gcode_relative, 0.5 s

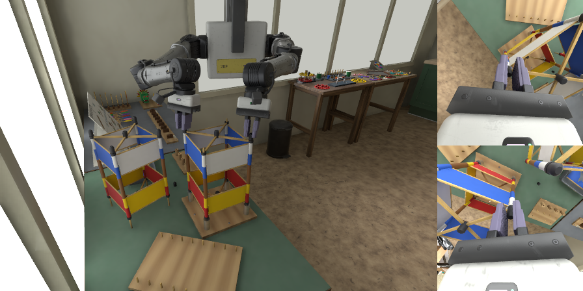R 660 -254 347, 14 -10 -99, -58 -82 0, 13. L 754 -48 352, 39 -16 -91, -37 -93 0, 13. Camera 1405 -191 676, -87 6 -48, 7 100 -1

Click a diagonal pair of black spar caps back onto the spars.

T1 G91 G1 X0.0 Y0.5 Z15.5 A0.0 B0.0 C0.0 S0.0
T2 G91 G1 X-1.9 Y0.6 Z15.7 A0.0 B0.0 C0.0 S0.4
